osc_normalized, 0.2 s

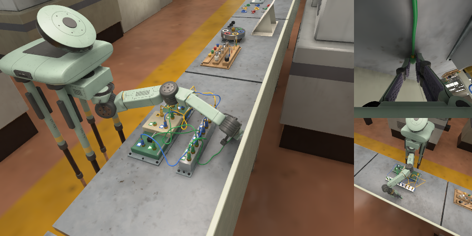R 893 155 25, -3 66 -75, -92 28 28, 13. Base. Camera 1080 -761 893, -38 68 -63, 90 42 -9

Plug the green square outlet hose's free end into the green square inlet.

[0.000, 0.007, -0.001, 0.000, 0.000, 0.000, 1.00, 0.000, 0.000, 0.000]
